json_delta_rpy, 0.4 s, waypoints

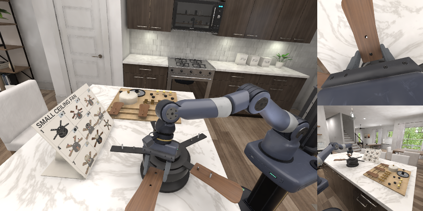R 771 13 149, 24 28 -93, 76 -65 0, 59. Base. Camera 926 344 614, -35 -81 -47, -93 37 7

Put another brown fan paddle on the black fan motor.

{"arm": {"position": {"x": 0.4, "y": 0.0, "z": -6.1}, "grip": 0.46}, "base": {"forward": 0.1, "left": 0.0, "turn_left": 0.0}}
